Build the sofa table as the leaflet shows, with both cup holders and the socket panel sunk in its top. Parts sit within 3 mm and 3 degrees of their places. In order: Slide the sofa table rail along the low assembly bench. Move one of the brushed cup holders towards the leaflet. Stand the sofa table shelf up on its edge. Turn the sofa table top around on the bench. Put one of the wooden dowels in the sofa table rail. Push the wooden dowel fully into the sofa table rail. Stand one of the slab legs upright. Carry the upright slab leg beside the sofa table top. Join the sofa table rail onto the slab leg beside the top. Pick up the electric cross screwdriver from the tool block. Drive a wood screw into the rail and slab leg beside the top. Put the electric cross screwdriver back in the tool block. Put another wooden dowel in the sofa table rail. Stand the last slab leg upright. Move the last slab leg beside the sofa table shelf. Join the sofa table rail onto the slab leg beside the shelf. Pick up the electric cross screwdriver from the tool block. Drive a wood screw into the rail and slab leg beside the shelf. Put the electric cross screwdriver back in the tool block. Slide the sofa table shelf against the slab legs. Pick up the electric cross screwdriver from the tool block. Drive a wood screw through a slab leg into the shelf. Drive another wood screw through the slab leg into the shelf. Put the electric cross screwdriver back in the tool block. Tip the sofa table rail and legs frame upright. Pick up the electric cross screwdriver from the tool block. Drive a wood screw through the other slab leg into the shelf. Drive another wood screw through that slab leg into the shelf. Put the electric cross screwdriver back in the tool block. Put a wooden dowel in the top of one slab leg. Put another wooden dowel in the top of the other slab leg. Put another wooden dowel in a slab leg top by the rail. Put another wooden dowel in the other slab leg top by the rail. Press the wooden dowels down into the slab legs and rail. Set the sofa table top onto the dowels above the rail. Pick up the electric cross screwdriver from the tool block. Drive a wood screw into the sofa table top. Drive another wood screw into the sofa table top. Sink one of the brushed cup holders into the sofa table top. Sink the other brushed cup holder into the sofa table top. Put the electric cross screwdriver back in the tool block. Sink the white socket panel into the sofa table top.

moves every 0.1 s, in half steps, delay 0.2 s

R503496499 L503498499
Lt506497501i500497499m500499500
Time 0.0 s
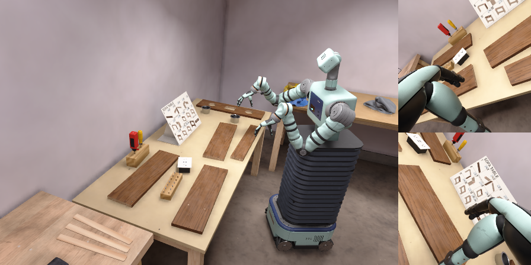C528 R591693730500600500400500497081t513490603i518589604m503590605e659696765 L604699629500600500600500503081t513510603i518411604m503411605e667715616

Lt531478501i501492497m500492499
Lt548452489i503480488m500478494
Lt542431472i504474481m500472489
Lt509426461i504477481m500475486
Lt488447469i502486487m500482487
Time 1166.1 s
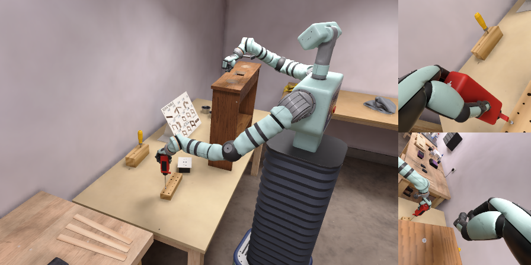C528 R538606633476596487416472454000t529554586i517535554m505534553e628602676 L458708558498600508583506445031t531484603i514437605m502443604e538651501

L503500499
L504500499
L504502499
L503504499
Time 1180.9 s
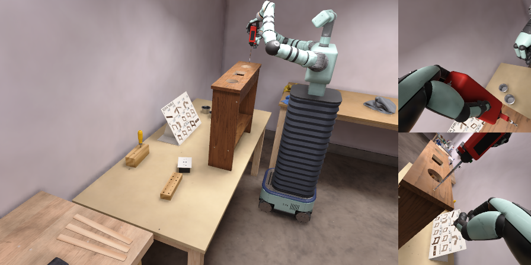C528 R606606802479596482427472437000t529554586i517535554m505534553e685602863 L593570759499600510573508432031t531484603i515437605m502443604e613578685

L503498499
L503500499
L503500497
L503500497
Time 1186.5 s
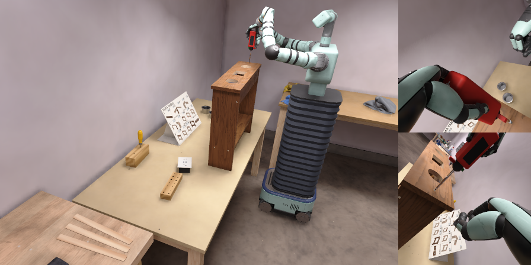C528 R607606802479596482427472437000t529554586i517535554m505534553e685602863 L593578758499600510573507432033t527484604i516436605m503441604e612585683

L498516499
hold
hold
hold
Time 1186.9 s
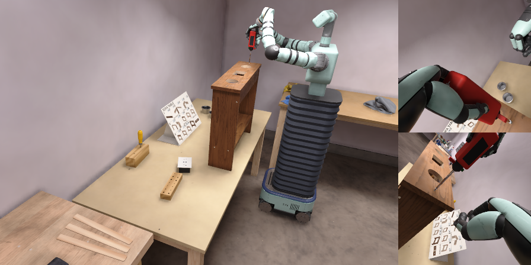C528 R607606802479596482427472437000t529554586i517535554m505534553e685602863 L593579758499600510573507433033t527484604i516436605m503441604e612585683

L499516497
hold
L498516499
hold
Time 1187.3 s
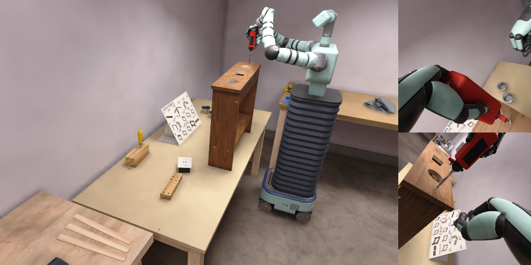C528 R607606802479596482427472437000t529554586i517535554m505534553e685602863 L593579758499600510573507433033t527484604i516436605m503441604e612586682

hold
hold
hold
hold
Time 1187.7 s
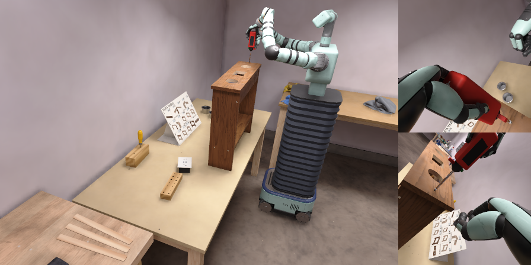C528 R607606802479596482427472437000t529554586i517535554m505534553e685602863 L593579759499600510574507433033t527484604i516436605m503441604e612586683

L499518497
hold
L498518499
hold
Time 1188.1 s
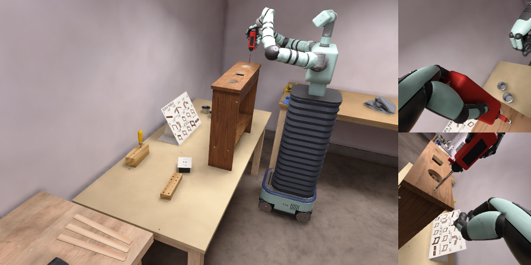C528 R607606802479596482427472437000t529554586i517535554m505534553e685602863 L593579758499600510574507433033t527484604i516436605m503442604e612586682

L496518499
hold
L498518499
hold
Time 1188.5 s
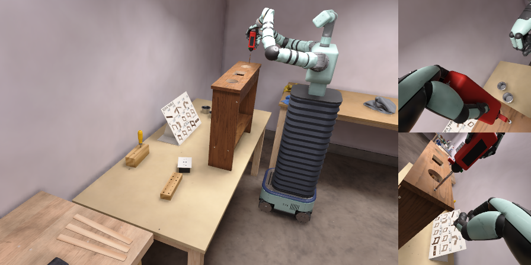C528 R607606802479596482427472437000t529554586i517535554m505534553e685602863 L593579758499599510574508433033t527484604i516436605m503442604e612586682

hold
hold
L498518499
hold
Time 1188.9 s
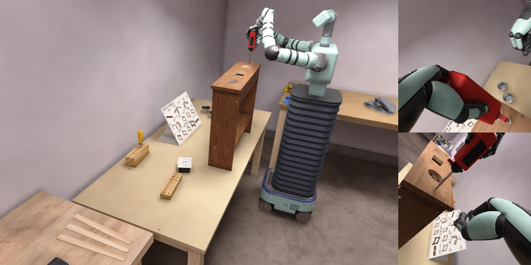C528 R607606802479596482427472437000t529554586i517535554m505534553e685602863 L593580759499599510574508433033t528484604i516436605m503442604e612586682

hold
hold
L499518497
hold
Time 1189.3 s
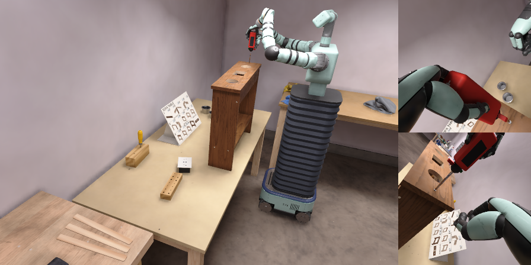C528 R607606802479596482427472437000t529554586i517535554m505534553e685602863 L593580759499599510574508433033t528484604i516436605m503442604e612586682

L496518499
hold
L498518499
hold
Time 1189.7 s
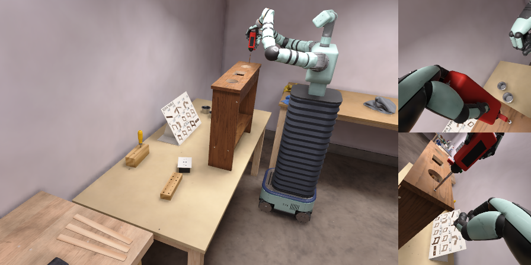C528 R607606802479596482427472437000t529554586i517535554m505534553e685602863 L593580759499599510574508433033t528484604i516437605m503442604e612587682

hold
hold
hold
L499520497
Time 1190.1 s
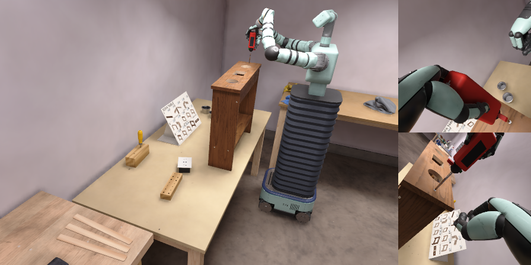C528 R607606802479596482427472437000t529554586i517535554m505534553e685602863 L593580759499599510574508433033t528484604i515437605m503442604e612587682

L499522497
hold
hold
hold
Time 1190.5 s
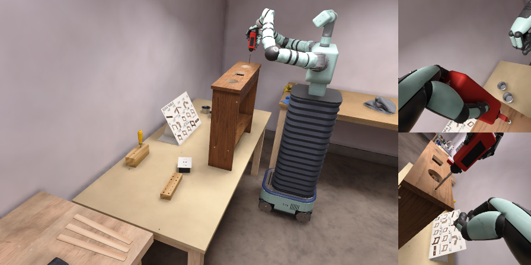C528 R607606802479596482427472437000t529554586i517535554m505534553e685602863 L593580758499599510574508433032t528484604i515436605m503442604e612587682

hold
hold
L498520499
L498520499
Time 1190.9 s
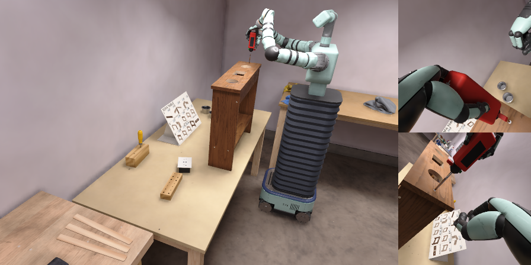C528 R607606802479596482427472437000t529554586i517535554m505534553e685602863 L593581758499599510574508433032t528484604i515437605m503442604e612587682

hold
L498520499
hold
hold
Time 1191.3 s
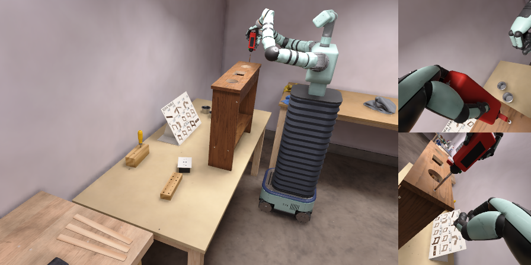C528 R607606802479596482427472437000t529554586i517535554m505534553e685602863 L593581759499599510574508433032t528484604i515437605m503442604e612587682

L498520499
hold
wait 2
L498522499
hold
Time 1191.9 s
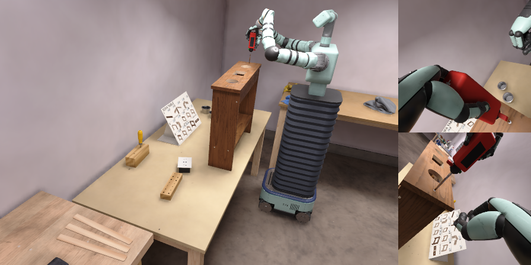C528 R607606802479596482427472437000t529554586i517535554m505534553e685602863 L593581759498599510574508433032t529484604i515437605m503442604e612587682

hold
hold
hold
L496522499
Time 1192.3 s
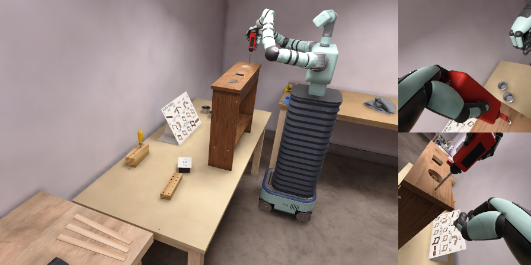C528 R607606802479596482427472437000t529554586i517535554m505534553e685602863 L593581759498599510574508434032t530484603i515436605m503443604e612587682

hold
hold
hold
hold
hold
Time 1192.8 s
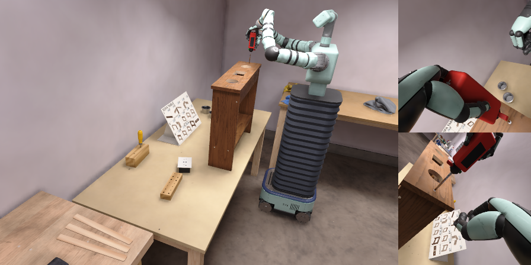C528 R607606802479596482427472437000t529554586i517535554m505534553e685602863 L593581759498599510574508434032t530484603i515436604m503443604e612587682

hold
L498524499
hold
hold
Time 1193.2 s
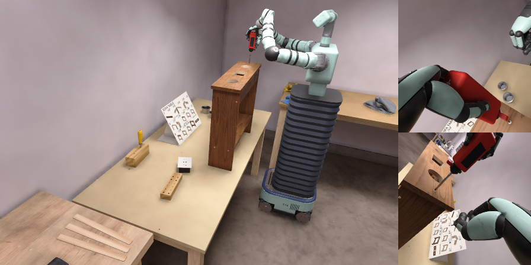C528 R607606802479596482427472437000t529554586i517535554m505534553e685602863 L593581759498599510574508434032t530484603i515436604m503443604e612587682

hold
hold
hold
hold
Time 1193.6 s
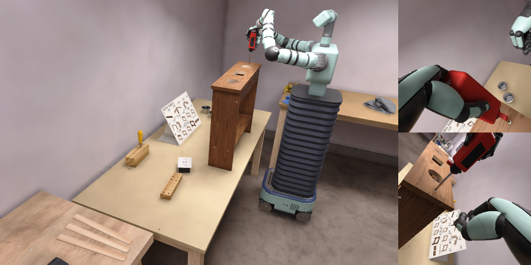C528 R607606802479596482427472437000t529554586i517535554m505534553e685602863 L593581759498599510574508434031t530484603i515436604m503443604e612587682

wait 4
L496526499
hold
hold
hold
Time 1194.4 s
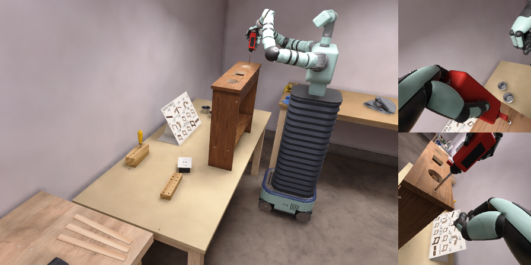C528 R607606802479596482427472437000t529554586i517535554m505534553e685602863 L593581759498599510574508434031t530484603i515436604m503443604e612587682

hold
hold
hold
L496522501
L496518501
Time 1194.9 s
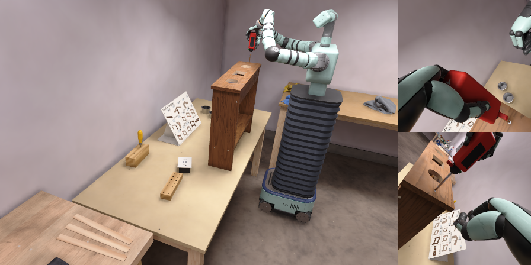C528 R607606802479596482427472437000t529554586i517535554m505534553e685602863 L593581759498599511574508434031t530483603i515436604m503443604e612587682

L496512499e497518503
L498506499
L501496498
L503484497
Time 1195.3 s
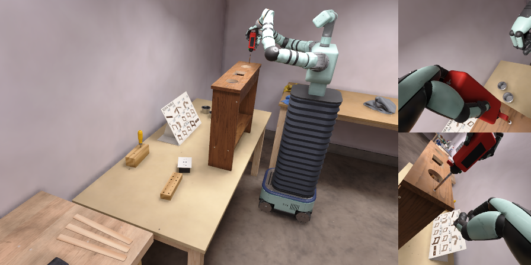C528 R607606802479596482427472437000t529554586i517535554m505534553e685602863 L593581759499599510574508433032t530484603i515436604m503443604e612587683

L503472497
L503460499t496473492i501514497m501508497
L506454500t501473492i500515497m501510497
L506456500
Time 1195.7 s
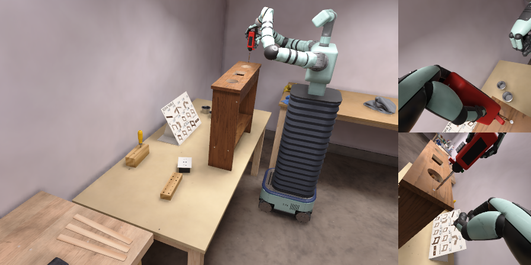C528 R606606802479596482427472437000t529554586i517535554m505534553e685602863 L592578759499600509573506432035t520485605i517436605m503439605e612585683

L505464497t502473492
L505474497
L503484499t502473492
hold
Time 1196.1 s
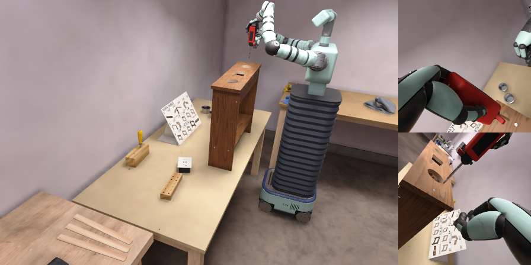C528 R606606802479596482427472437000t529554586i517535554m505534553e685601864 L593570759499600509573507432035t522485604i516436605m503439605e613578685

hold
hold
R503502509500502500500 L506496496
R505506523499506502500 L508496494t499474492m500508497
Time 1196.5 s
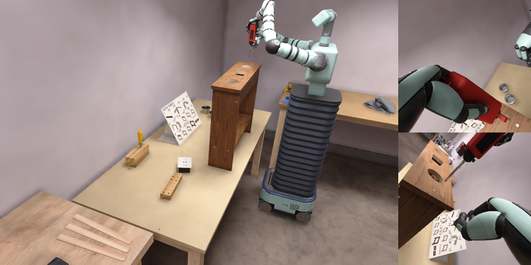C528 R606606802479596482427472437000t529554586i517535554m505534553e685602864 L592568759499600509573507432034t526484604i516436605m503440605e614577685

R506514540499510502500 L509496492
R505522556499516502500 L509494490
R506530571497520503500 L513494487e500508494
R506536584497522503500 L513496485
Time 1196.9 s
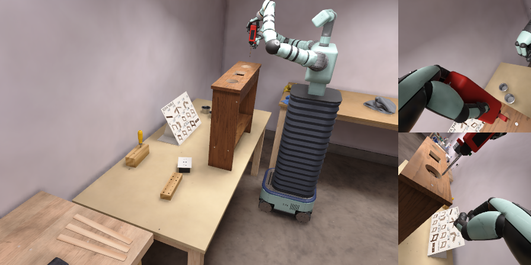C528 R606608807478596482425472441000t529554586i517535554m505534553e689603866 L593568758499600509573507432033t528484604i516436605m503441604e614577684

R508540591500524500500 L514498483
R512540592500526500500 L514494483t499475493i500515497m500507498
R515542589501526498500 L514494483
R517544590501526496500 L514496482
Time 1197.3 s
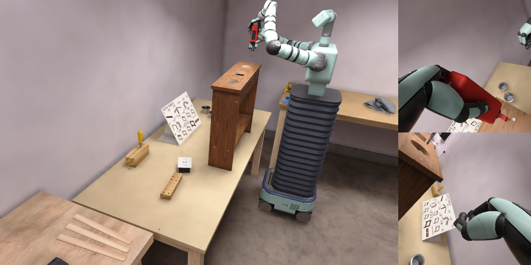C528 R607616826474595485416470455000t529554586i517535554m505534553e700608871 L595568755499600509573507432033t529484604i516436605m503441604e614578681

R520544588499526496500 L512496481
R520546586499526496500 L510496482
R523548585502526494500 L511496485
R527548585502526492500 L511494485
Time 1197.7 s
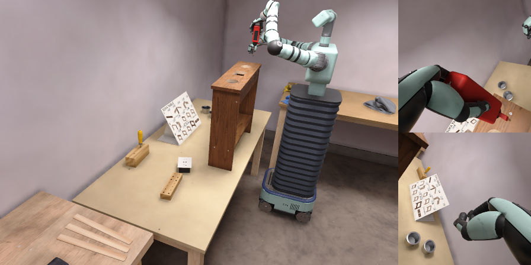C528 R610627847473596489408471473000t529554586i517535554m505534553e712611875 L598568751499600509573507432032t530484604i515437605m502442604e615577678

R530548583501526490500 L511494485
R532548582501524490500 L511496485
R535548581501524490500 L512496483
R537548579502526488500 L512494483
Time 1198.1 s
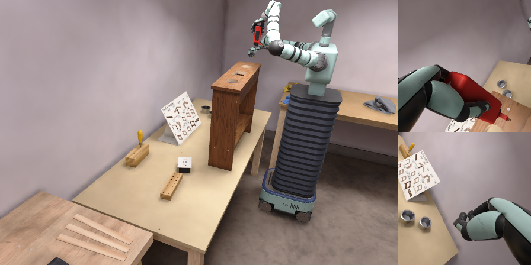C528 R616639867477597494403477492000t529554586i517535554m505534553e721612876 L599568749499600509573507432032t530484604i515437605m502442604e616577674

R541550576501526485500 L511494485
R543550575501524485500 L511496485
R544550573502524486500 L509496484
R545548569502522486500 L509496484
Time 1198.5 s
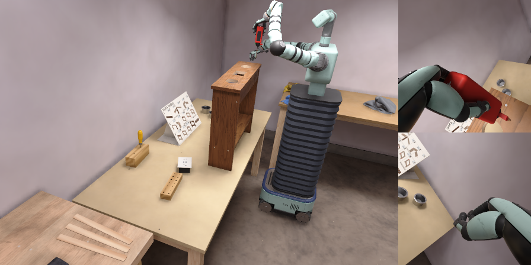C528 R623649883484599498402484508000t529554586i517535554m505534553e726612876 L601568746499600509573507432032t530484604i515437605m502442604e617576671

R540538557502520488500 L509496486
R534532545501516490500 L507496490
R526522531501512492500 L505496491
R517512518 L504496493
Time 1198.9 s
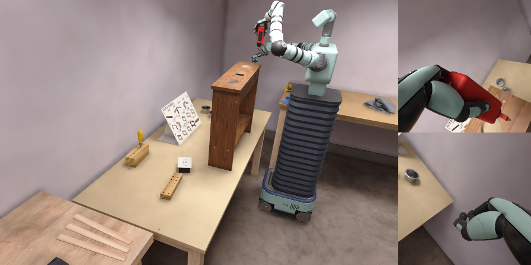C528 R634662901496600500404496527000t529554586i517535554m505534553e729613876 L603568743499600509573507432032t530484604i515437605m502442604e618576668

R508504507501504498500
hold
hold
hold
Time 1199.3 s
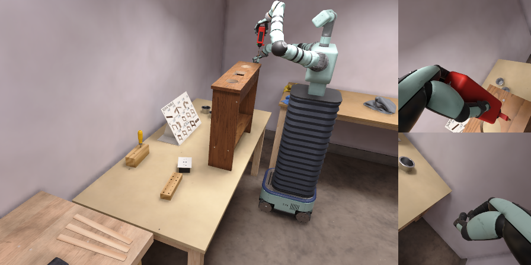C528 R638666906499600500405500532000t529554586i517535554m505534553e730614876 L604568742499600509573507432032t530484604i515437605m502442604e618576667

hold
hold
R501494496 L502494494
hold
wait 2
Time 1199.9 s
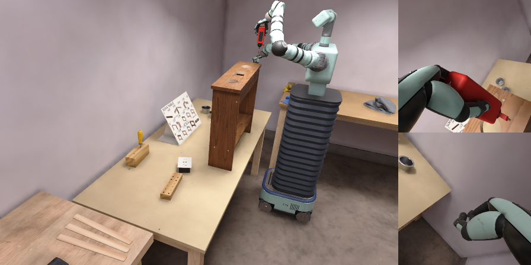C528 R638666906500600500406500533000t529554586i517535554m505534553e729614876 L604568742499600509573507432032t530484604i515437605m502442604e618576667

Rt500499502i500499503m500500501
Rt500484514i500503523m500501513
Rt495454521i501531544m499517535
Rt487428507i502564536m499551541
Rt487433491i501567513m499572523
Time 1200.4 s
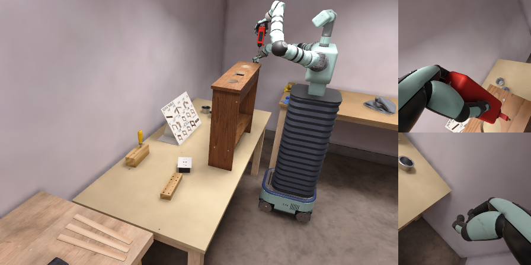C528 R638665906500600500406500533000t529546595i517534568m505533562e729614876 L604568742499600509573507432032t530484604i515437605m502442604e618576667

Rt489456483i499547492m500557504
Ri499521490
Ri499508495m500512495
Rt499498497m500506497
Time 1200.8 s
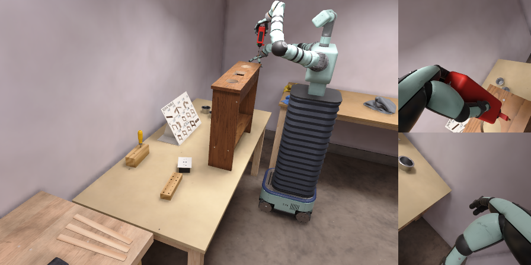C528 R638665906500600500406500533081t515473593i518605593m504602595e729614876 L604568742499600509573507432032t530484604i515437605m502442604e618576667

Rt499499499
Rt502500499 B501500507
Rt499500499 B503501518
Rt499500500 B504502530
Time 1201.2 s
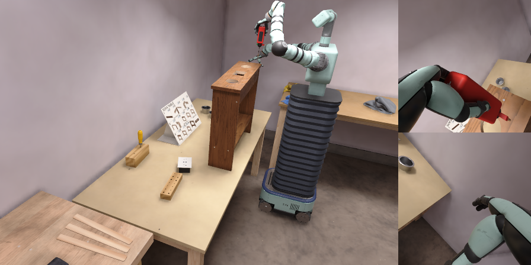C528 R637665906500600500405500533081t513469590i518610590m504610591e729614876 L604568742499600509573507432032t530484604i515437605m502442604e618576667

Rt499500500 B506503541
B508504551
B509505560
B509505567
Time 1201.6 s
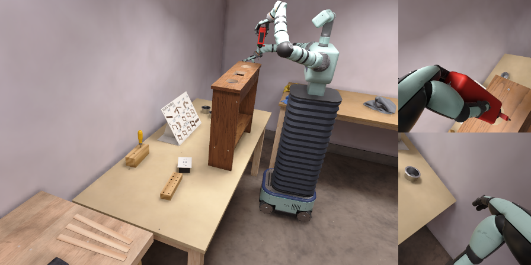C528 R618665897500600500403500522081t513469589i518610590m504610591e715614877 L602568730498600509580507440032t530484604i515437605m502442604e623576659

R503494497 L504496495 B510505571
B511506574
B511506574
B510506572
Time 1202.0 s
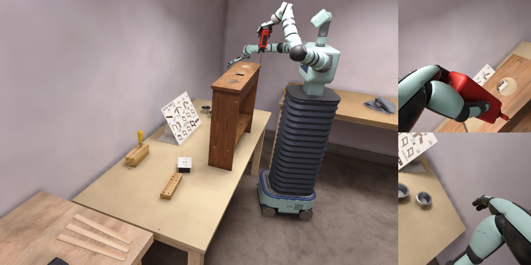C528 R583665872500600500400500502081t513469589i518610590m504610591e684614874 L602568706496600508591507458032t530484604i515437605m502442604e638576641

B510505568
B509504561
B508504553
B506504544
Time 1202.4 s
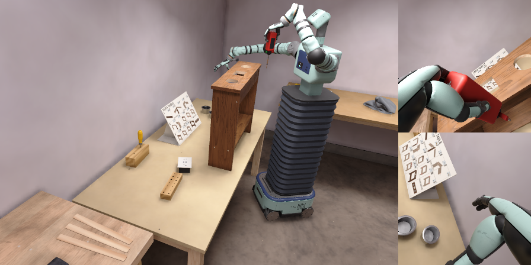C528 R553665839500600500402500480081t513469589i518610590m504610591e651614863 L608568681494600507597507479032t530484604i515437605m502442604e657576626

B504502533
B503501520
hold
hold
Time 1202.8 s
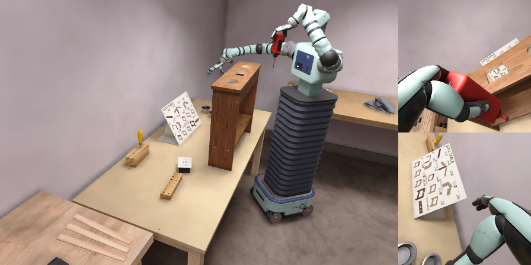C528 R540665818500600500405500468081t513469589i518610590m504610591e632614853 L614568668494600506599507491032t530484604i515437605m502442604e671576619

hold
hold
hold
hold
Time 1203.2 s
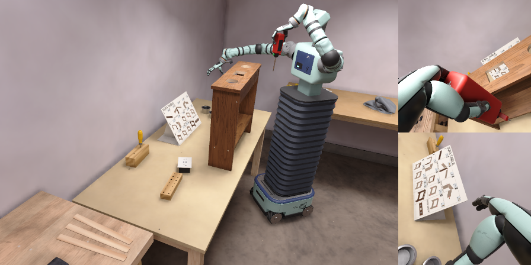C528 R540665818500600500405500467081t513469589i518610590m504610591e630614851 L615568668494600506599507491032t530484604i515437605m502442604e672576618

hold
hold
hold
hold
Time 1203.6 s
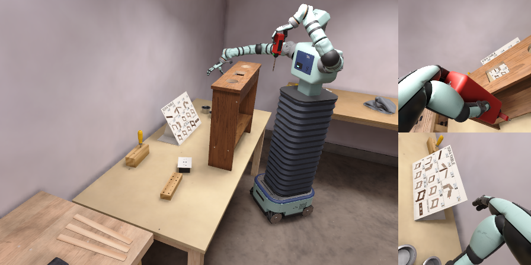C528 R540665818500600500405500467081t513469589i518610590m504610591e630614851 L614568668494600506599507491032t530484604i515437605m502442604e672576618

Re497516495
R503496499e502536492
Re502554486
Re502560482
Re501558477
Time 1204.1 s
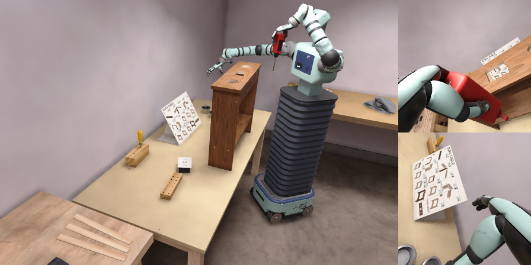C528 R540665818500600500405500467081t513469589i518610590m504610591e630617851 L614568668494600506599507491032t530484604i515437605m502442604e672576618

Re499560470
Re498556466
hold
hold
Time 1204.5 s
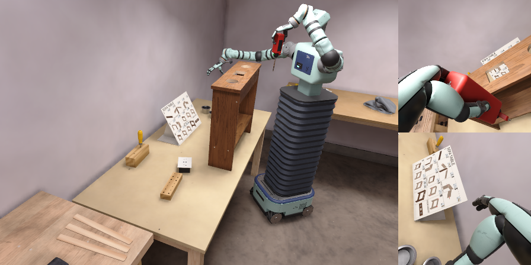C528 R540665818500600499406500467081t513469589i518610590m504610591e631631846 L614568668494600506599507491032t530484604i515437605m502442604e672576618

hold
R504498499 L504496499
R504502499e499508497 L504502499e509496499
R502512501e498514499 L504512499e518496495
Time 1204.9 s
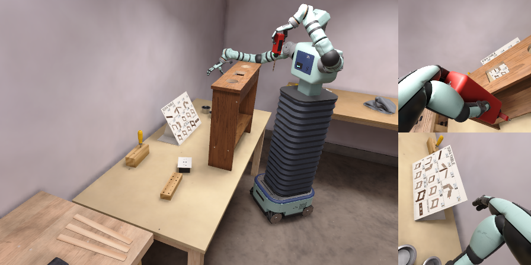C528 R540665818500600500405500467081t513469589i518610590m504610591e631634844 L614568668494600506599507491032t530484604i515437605m502442604e672576618

R503522499e497520503 L503520499e520506496
R503528499e496526505 L503526499e516514497
R503534499e497532503 L503534499e514524496
R503540499e499536504 L503540499e514528494
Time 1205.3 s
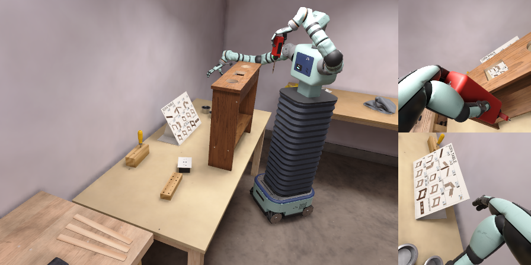C528 R540670818500600500405500467081t513469589i518610590m504610591e631637844 L614573668494600506599507491032t530484604i515437605m502442604e676576617

R502544501e499538504 L503542499t496475493i501514497m501507497e510532495
R502540501e497538503 L505538497e507534498
R503538499e497538503 L504538499e505534497
R504538499e497538503 L503536499e503534499
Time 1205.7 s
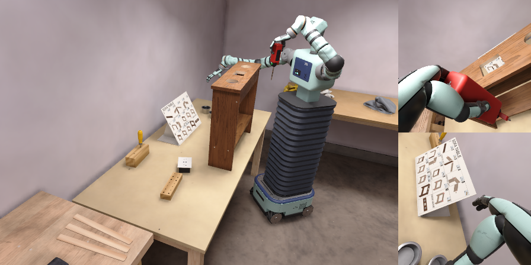C528 R539681818500600500405500467081t513469589i518610590m504610591e631645845 L614583668494600506599507491032t530484604i515437605m503442604e679583616

R504534501e497534503 L503532499e498532499
R502532501e495532503 L504530499e498530499
R503532499500500500500e495532503 L504530499e500530500
R503536499e497534503 L503536499501500498500e499534497
